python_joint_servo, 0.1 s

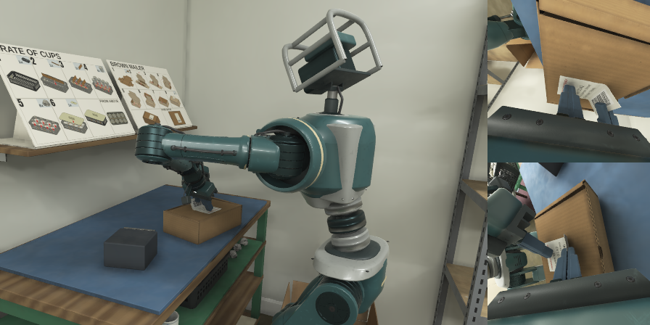R joints 77 6 -82 42 -65 94 -48, 509 3 118, -47 42 -77, 85 0 -52, 0. L joints 93 34 -112 103 -71 38 145, 437 16 108, -1 -58 -82, 100 0 -1, 0. Torso joints 361. Base. Camera -321 973 518, 53 -82 -19, -83 -55 6
right.servo_j([1.346, 0.105, -1.431, 0.726, -1.136, 1.641, -0.839])
right.gripper.move(0.000)
left.servo_j([1.626, 0.601, -1.960, 1.792, -1.240, 0.667, 2.535])
left.gripper.move(0.000)
torso.move(0.361)
base.move(0.000, 0.000, 0.000)

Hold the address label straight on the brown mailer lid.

right.servo_j([1.345, 0.100, -1.429, 0.711, -1.131, 1.649, -0.845])
right.gripper.move(0.016)
left.servo_j([1.619, 0.594, -1.966, 1.784, -1.244, 0.665, 2.535])
